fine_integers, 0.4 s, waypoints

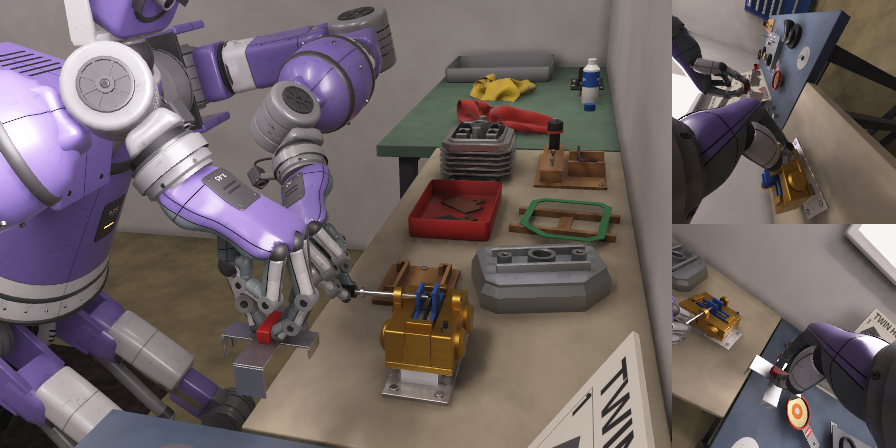R 453 -358 149, 0 0 -100, 100 -4 0, 7, tips 15 36 124, 23 58 125, 5 58 126, -10 43 56. L 463 -174 85, 58 -3 -81, 5 100 -1, 1, tips 17 -36 124, 16 -57 125, 7 -45 63, -10 -43 56. Base. Camera 664 -815 431, -28 88 -37, 96 28 -7
45262,-35788,14920,22683,21730,11,729,1469,3586,12420,2339,5808,12527,543,5822,12557,-994,4309,5569,46322,-17368,8550,552,25214,-302,52,1705,-3553,12377,1638,-5731,12484,656,-4480,6296,-1048,-4276,5591,0,0,0

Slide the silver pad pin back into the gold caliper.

45355,-35751,14926,22765,21657,-54,0,1387,4792,12020,2267,5191,12302,540,5134,12174,-990,4227,5638,47759,-17400,8475,408,25081,-236,0,2014,-7135,10541,2338,-2322,10483,654,-4505,6289,-1073,-4293,5567,-45,1,1
